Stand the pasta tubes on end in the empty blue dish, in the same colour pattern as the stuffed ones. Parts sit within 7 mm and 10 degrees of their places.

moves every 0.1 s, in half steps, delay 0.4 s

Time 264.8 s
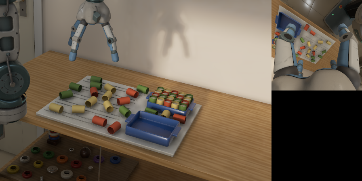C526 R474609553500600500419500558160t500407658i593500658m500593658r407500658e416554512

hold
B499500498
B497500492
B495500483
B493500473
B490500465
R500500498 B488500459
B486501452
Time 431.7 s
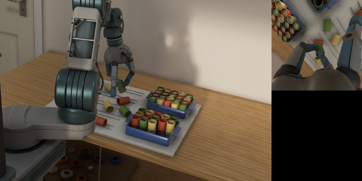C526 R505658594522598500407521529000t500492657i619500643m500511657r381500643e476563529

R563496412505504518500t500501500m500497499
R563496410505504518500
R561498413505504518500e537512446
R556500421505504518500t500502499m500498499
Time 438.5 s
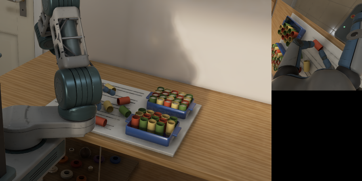C526 R476668560553576463437565543027t500477657i624500638m500523658r376500638e451568539

R508516496
R512508495
R514502493
R514500493t500504500m500494500
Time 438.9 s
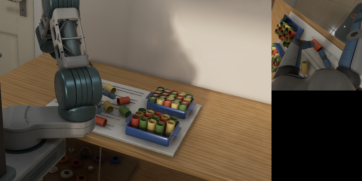C526 R477673560553576463437565543027t500477657i624500638m500523658r376500638e450570541

R510498497
R506496504t500504500
R504496506t500504500m500494499
R504496506t500504500m500494499
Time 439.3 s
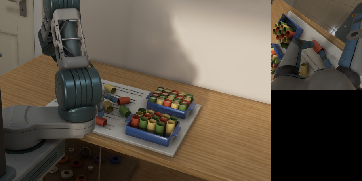C526 R480675559553576463437565543027t500477657i624500638m500523658r376500638e451570541

R502496504t500504500m500495500
Rt500505500m500496500
R500498502t500505500m500496500
R500496502t500505500m500495500
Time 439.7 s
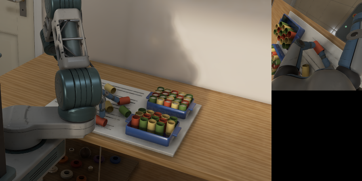C526 R481674560553576463437564544014t500482657i624500638m500516657r376500638e452570541

R500492500t500501500m500497500
R500490500t500501499i498500502m500497498r501500501
R500482500i496500503r502500502
R502474500500502500500t500503499i496500504m500496498r503500503
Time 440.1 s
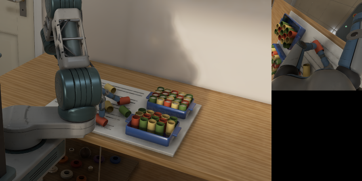C526 R481674560553576463437564543005t500488658i624500638m500511658r376500638e452570541

R504468498500504502500i496500504r503500503
R510466495502506504500i496500503
R520468493506514508500i497500502
R532474490509522512500i499500501r501500501
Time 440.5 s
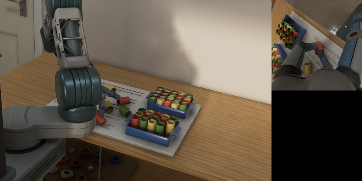C526 R481670560553577463437564544001t500489657i622500640m500509656r377500639e453568540

R541478486511526513500i498500501
R549480483515528515500
R551482481517530515500
R553484481517530513500
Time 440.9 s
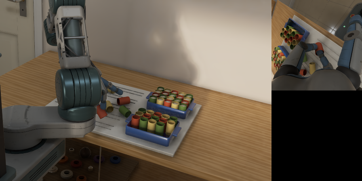C526 R484663559546580462438560551000t500490657i617500644m500508657r380500642e459564534

R553486481517530513500e537498450
R555488481517530511500
R557490477519530511500
R555490481521530509500
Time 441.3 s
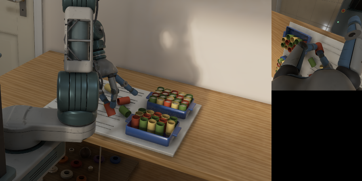C526 R494660555529588463445547569000t500490657i616500645m500508657r380500642e469560523

R555490479521530509500
R555492477520530507500
R557494479520530507500
R557494479522530505500
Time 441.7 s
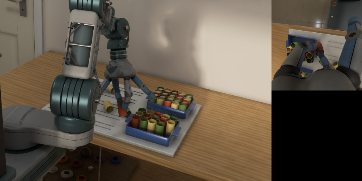C526 R506657551513595470459533585000t500490657i616500645m500508657r380500642e476560512

R557496477522530503500
R555496477522528503500
R555498477522528503500
R555500477522530501500
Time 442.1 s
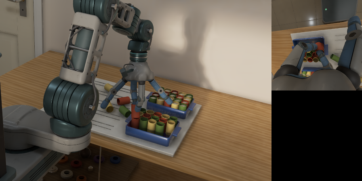C526 R517656547503599483479517596000t500490657i616500645m500508657r380500642e481559503

R553500477522530499500
R551500479522530497500
R545504482520526497500e510508467
R537506486516520497500e511510475
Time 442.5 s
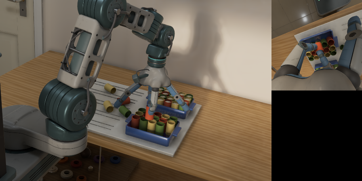C526 R529655543499600499500501600000t500490657i616500645m500508657r380500642e485560495

R525508489510512497500
R518510493504506500500
R508508498502502500500
hold
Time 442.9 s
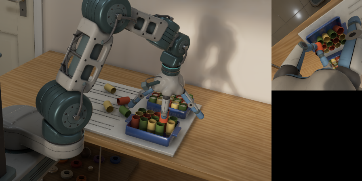C526 R540656539502599514521486597000t500490657i616500645m500508657r380500642e488561489

hold
hold
hold
hold
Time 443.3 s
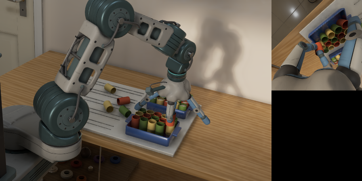C526 R543658538503598517525482595000t500490657i616500645m500508657r380500642e489562488

hold
R500506500494502500500
R500512502488502501500
R498516506
R496516502496500500500
R496514500
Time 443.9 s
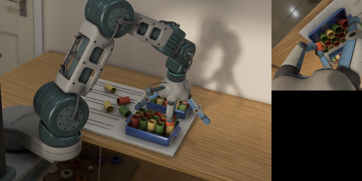C526 R543658538503599517525483595000t500490657i616500645m500508657r380500642e489562489

R494512502
R494512504
R496512502
R500514502
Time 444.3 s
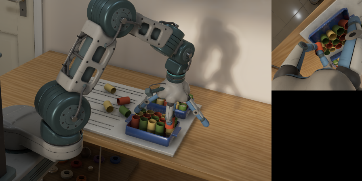C526 R543661538503599511526488596000t500490657i616500645m500508657r380500642e490562492

R502516502502500500500
R502520502
R502522502504500500500
R502522504
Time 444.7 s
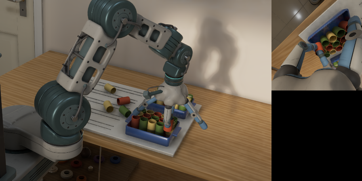C526 R542664538503599511526488596000t500490657i616500645m500508657r380500642e491563493

R502522502504500498500
R500520502
R500514500m500498499
R500508498t500501500m500499500
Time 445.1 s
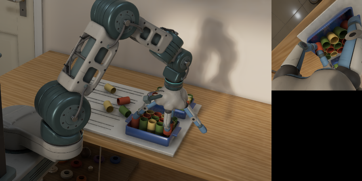C526 R542668539503599513526486596000t500490657i616500645m500508657r380500642e493564493

R500502498502500500500t500499500m500501500
R498496496504500500500t500496500m500503500
R498492496504500500500t500496500m500504500
hold
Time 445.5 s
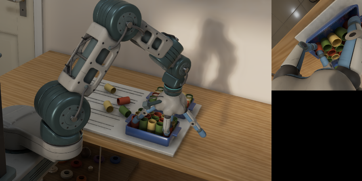C526 R542672539504599515526485595000t500490657i616500645m500508657r380500642e494565494

R500498500502500500500i504500497m500504500r498500498
Ri506500496r497500497
Ri507500495r496500497
Ri505500496
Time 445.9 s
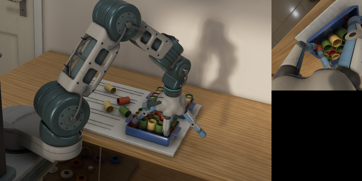C526 R542671539504598517526482595006t500486657i616500645m500511657r380500642e493565492

R500494500r498500498
R500484500
R498474502498498500500i501500499
R496468506496496500500
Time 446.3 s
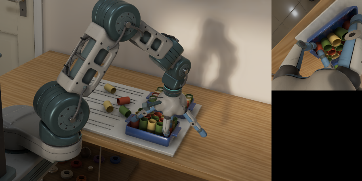C526 R542671539504598518526482595009t500486657i622500640m500514657r378500640e493565492

R489468515492492498500t500489500m500511500
R477474525484486499500
R466480540478480497500
R459488550474478495500
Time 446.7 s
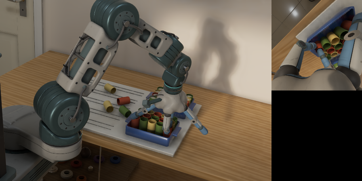C526 R542667539504598517525483595009t500486657i623500639m500514657r376500638e491563491

R453492555472476496500
R451496555472474494500
R451500557473474491500e482512573
R449502557473476491500e480518577
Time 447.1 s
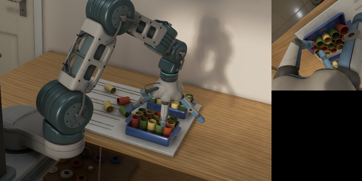C526 R537662545504600505513494599030t500475657i624500638m500524657r376500638e488562499

R447504557473476489500
R447506559473474487500
R447508557475474487500
R447510557475476485500
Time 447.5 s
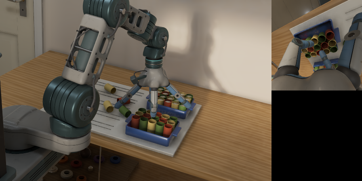C526 R526661556510599486495514599031t500475657i624500638m500525657r376500638e484564515

R447512555475476483500
R447516557477474483500
R453516551479476483500
R460516540481480485500
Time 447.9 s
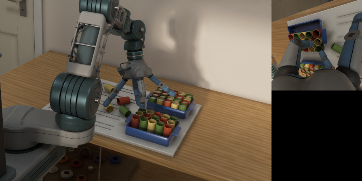C526 R515662568522593471479533592031t500475657i624500638m500525657r376500638e477567534

R468518532487484489500
R481518519494492492500
R490514509498496496500
hold
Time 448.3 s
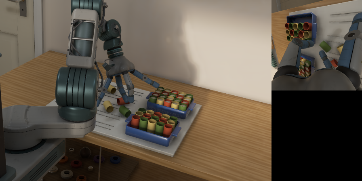C526 R505665579539584462468551580031t500475657i624500638m500525657r376500638e466573552

hold
hold
hold
hold
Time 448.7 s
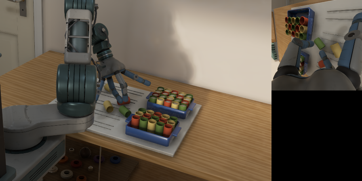C526 R501668583545580461466556575031t500475657i624500638m500525657r376500638e462575557

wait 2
R500512500
R500526500
R502530498
R504526494
R505516490
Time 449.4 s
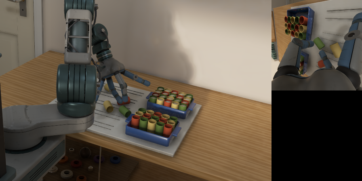C526 R501668583545580461466556576031t500475657i624500638m500525657r376500638e462576557

R507506490500500500500e506506494
R509502487e507506490
R507500488t500505500m500496500
R506498492
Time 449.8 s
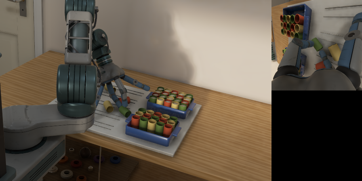C526 R502674582545580461466556575031t500475657i624500638m500525657r376500638e463578558

Rt500505500
R500496500t500505500m500496500
R500494500t500505500m500496500
R500494500t500505500m500496500
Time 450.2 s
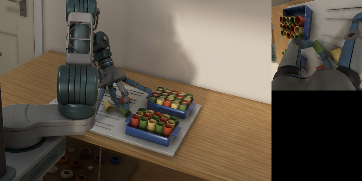C526 R504675580545580461466556575028t500477658i624500638m500524657r376500638e464578556

R500496500t500505500m500496500
R500496500t500505500m500496500
R500496500t500505500m500496500
R500496500t500505500m500496500
